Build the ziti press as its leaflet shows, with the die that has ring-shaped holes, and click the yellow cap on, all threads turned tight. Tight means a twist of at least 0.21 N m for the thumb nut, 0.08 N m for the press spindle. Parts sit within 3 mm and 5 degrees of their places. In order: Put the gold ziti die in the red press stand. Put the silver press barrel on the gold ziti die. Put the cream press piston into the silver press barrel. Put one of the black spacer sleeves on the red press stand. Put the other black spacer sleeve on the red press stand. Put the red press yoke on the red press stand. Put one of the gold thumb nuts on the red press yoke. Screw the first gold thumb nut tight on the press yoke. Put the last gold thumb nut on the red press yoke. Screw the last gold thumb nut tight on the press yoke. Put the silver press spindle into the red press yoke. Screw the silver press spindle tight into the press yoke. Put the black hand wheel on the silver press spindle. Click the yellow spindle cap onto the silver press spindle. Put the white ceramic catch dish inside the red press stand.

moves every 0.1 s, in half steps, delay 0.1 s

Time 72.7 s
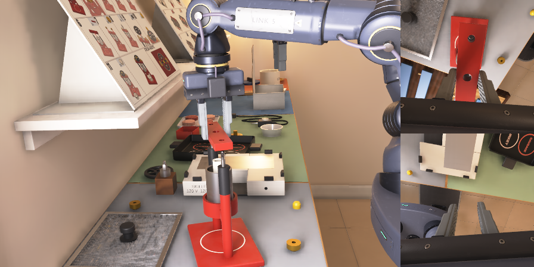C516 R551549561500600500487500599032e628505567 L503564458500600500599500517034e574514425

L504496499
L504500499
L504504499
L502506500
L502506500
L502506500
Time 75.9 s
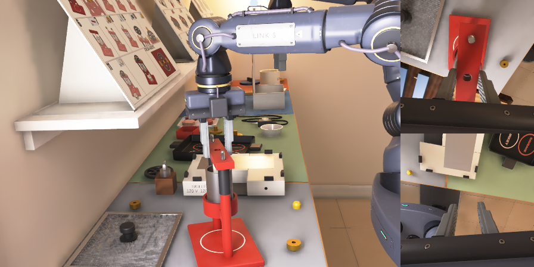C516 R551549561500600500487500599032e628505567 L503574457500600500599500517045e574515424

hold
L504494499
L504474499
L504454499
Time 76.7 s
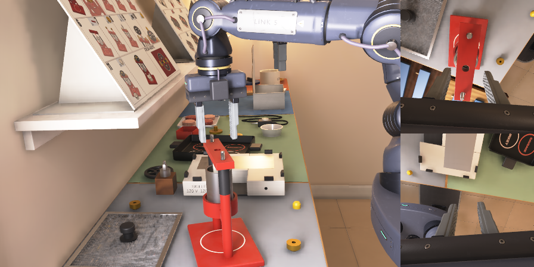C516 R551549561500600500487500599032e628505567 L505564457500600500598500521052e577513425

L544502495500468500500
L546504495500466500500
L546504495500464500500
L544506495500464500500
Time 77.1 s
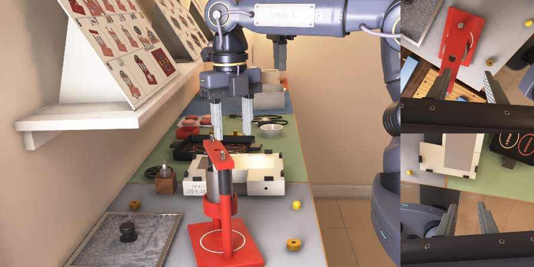C516 R551549561500600500487500599032e628505567 L514565456500600500590500544052e585509422

L544512493500464500500
L544518493500464500500
L544526493502464500500
L542536494502464500500
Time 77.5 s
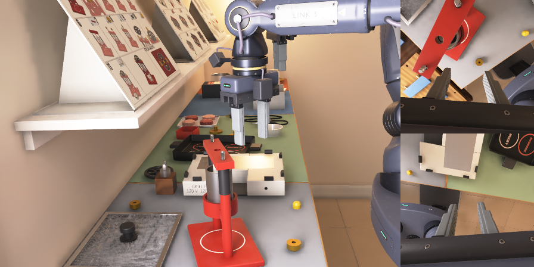C516 R551549561500600500487500599032e628505567 L523568455500600500575500567052e593506419

L535556493500466498500
L533574494500464500500
L530586495500464500500
L531592492500464500500
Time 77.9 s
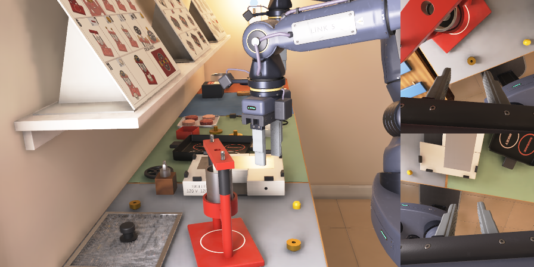C516 R551549561500600500487500599032e628505567 L530581454500600500555500584052e597506417

L529596493500466500500
L529594493500466500500
L529596493500466500500
L527590493500468500500
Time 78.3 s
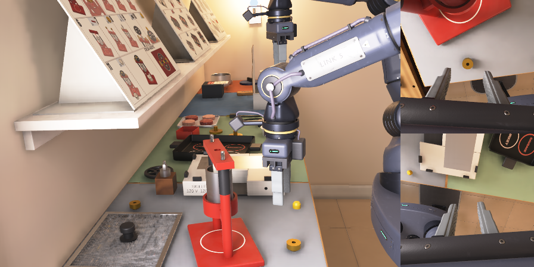C516 R551549561500600500487500599032e628505567 L536602453500600500531500595052e594506418

L523572494500472500500
L517548494500482502500
L510524498500490502500
hold
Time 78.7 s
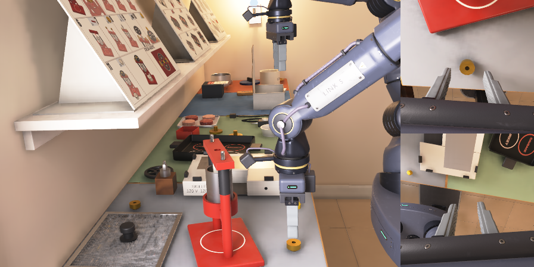C516 R551549561500600500487500599032e628505567 L540616451500600500514500599052e591507419

hold
hold
L502516500502502500500
L502534500
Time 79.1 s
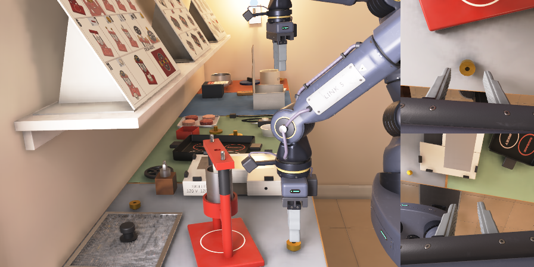C516 R551549561500600500487500599032e628505567 L540617452500600500514500599052e590508420

L502542500e468514504
L502534500e474512502
L502520500
hold
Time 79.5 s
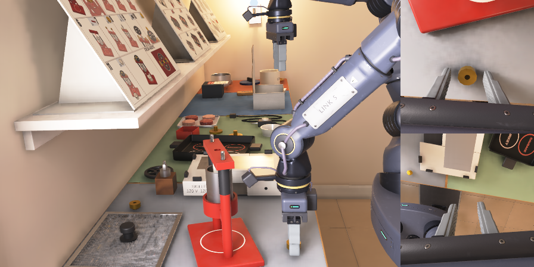C516 R551549561500600500487500599032e628505567 L540625452500600501514499599052e584510420

hold
hold
L502498500500500500471
hold
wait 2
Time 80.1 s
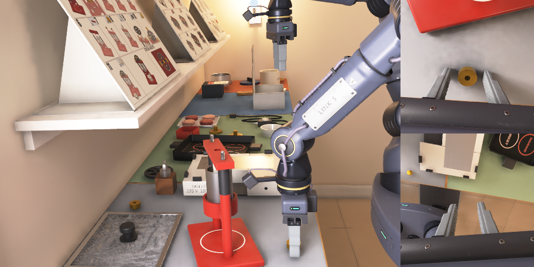C516 R551549561500600500487500599032e628505567 L540625452500600501514499599042e584510420

hold
hold
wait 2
L500486500
L498466499
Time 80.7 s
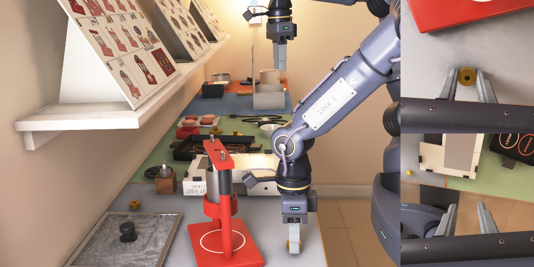C516 R551549561500600500487500599032e628505567 L540625451501600501514499599029e585509420

L491442496
L479420491
L470408489500498500500
L466404486
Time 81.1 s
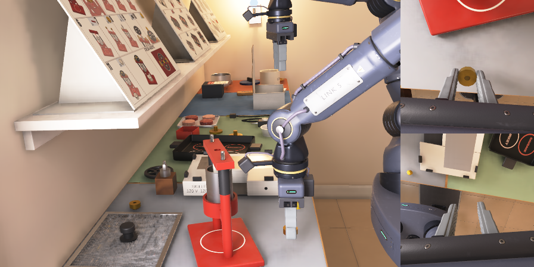C516 R551549561500600500487500599032e628505567 L536611450500600501514499599028e593507417

L464406486
L464406486
L464404486498498500500
L466404488
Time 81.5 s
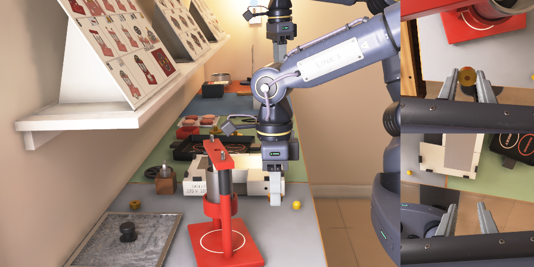C516 R551549561500600500487500599032e628505567 L528591447500600501513499599028e596506417

L466406488
L466406486
L462412487500498500500
L454422489
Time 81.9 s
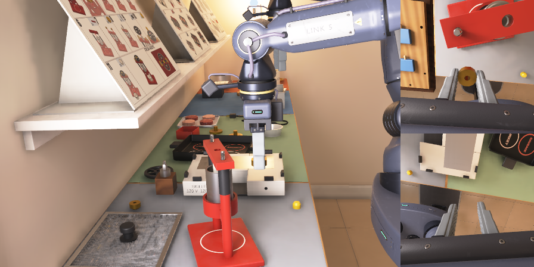C516 R551549561500600500487500599032e628505567 L520570445500600500512500599028e593507418

L447448493
L437470495
L446496497
L468516498
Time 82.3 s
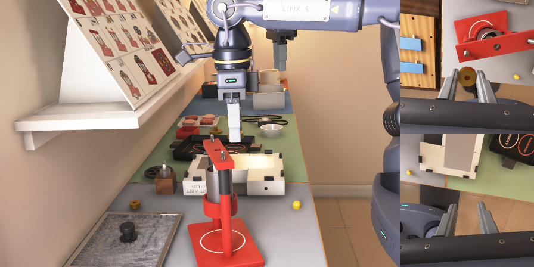C516 R551549561500600500487500599032e628505567 L508561443501600500511500599028e582510422

L487520499
hold
hold
hold
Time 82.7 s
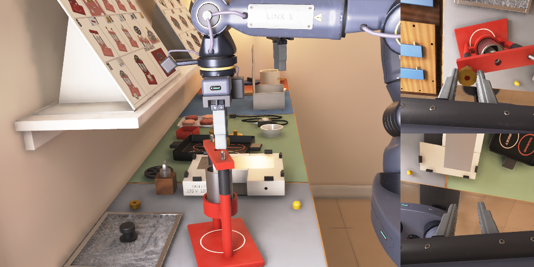C516 R551549561500600500487500599032e628505567 L505564443500600500511500599028e581511423

L502500500
L502504500
L502506501
L502508501
L502508501
